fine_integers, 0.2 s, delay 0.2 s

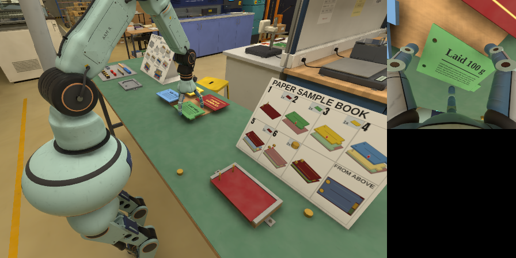R 447 185 43, 0 1 -100, 8 -100 -1, 135, tips 0 -76 146, 65 38 147, -65 38 147. Base. Camera 66 -624 527, 37 73 -58, 88 -47 -2
44705,18505,4320,-31290,-1263,5,13519,0,-7565,14642,6518,3824,14702,-6516,3827,14703,0,0,0

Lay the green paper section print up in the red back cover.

44761,18484,3770,-31283,-1273,-50,13381,0,-7220,14640,6382,3735,14647,-6380,3737,14648,-10,-1,0
